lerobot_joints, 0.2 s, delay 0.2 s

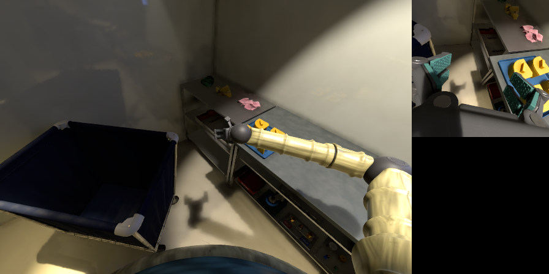R joints 66 52 102 118 28 67 70, 808 -179 178, 77 7 -63, 8 -100 -1, 112. Torso joints 771. Base. Head -5 42. Camera 134 -8 766, 74 -6 -67, -9 -100 0
{"j1.pos": 66.5, "j2.pos": 52.4, "j3.pos": 102.2, "j4.pos": 118.3, "j5.pos": 28.2, "j6.pos": 67.2, "j7.pos": 69.5, "grip.pos": 100, "t1.pos": 770.9, "forward.pos": 0.0, "left.pos": 0.0, "turn_left.pos": 0.0, "pan.pos": -5.0, "tilt.pos": 42.0}

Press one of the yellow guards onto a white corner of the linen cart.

{"j1.pos": 70.0, "j2.pos": 56.1, "j3.pos": 104.1, "j4.pos": 107.0, "j5.pos": 52.2, "j6.pos": 70.7, "j7.pos": 60.6, "grip.pos": 100, "t1.pos": 771.7, "forward.pos": 0.1, "left.pos": 0.0, "turn_left.pos": 0.0, "pan.pos": -5.0, "tilt.pos": 42.0}
